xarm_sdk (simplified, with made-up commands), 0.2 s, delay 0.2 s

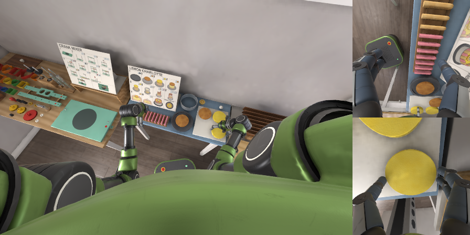R 339 -381 36, 0 0 -100, -44 -90 0, 107, tips 0 -62 146, 12 61 147, -12 62 147. L 485 166 143, 0 0 -100, 91 -42 0, 116, tips 0 67 145, 12 -66 146, -12 -66 146. Base. Camera 92 -9 933, 41 -6 -91, -14 -99 0
right.set_servo_cartesian([339.2, -381.1, 36.3, 179.9, 0.0, -26.1])
right.set_gripper_position(719)
right.move_thumb(0.0, -62.2, 145.7)
right.move_index(11.5, 61.4, 146.9)
right.move_middle(-11.5, 61.8, 147.0)
left.set_servo_cartesian([484.9, 165.8, 143.0, -179.9, 0.2, 65.0])
left.set_gripper_position(780)
left.move_thumb(0.0, 67.0, 145.5)
left.move_index(11.5, -65.7, 146.4)
left.move_middle(-11.5, -65.7, 146.4)
base.move(0.0, 0.0, 0.0)

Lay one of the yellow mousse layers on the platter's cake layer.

right.set_servo_cartesian([340.0, -381.0, 26.8, 179.9, -0.1, -26.1])
right.set_gripper_position(682)
right.move_thumb(0.0, -60.6, 145.7)
right.move_index(11.5, 56.2, 146.8)
right.move_middle(-11.5, 56.6, 146.9)
left.set_servo_cartesian([485.0, 165.7, 143.0, -179.9, 0.2, 65.0])
left.set_gripper_position(784)
left.move_thumb(0.0, 67.3, 145.4)
left.move_index(11.5, -65.7, 146.1)
left.move_middle(-11.5, -65.7, 146.1)
base.move(0.0, -0.1, 0.0)
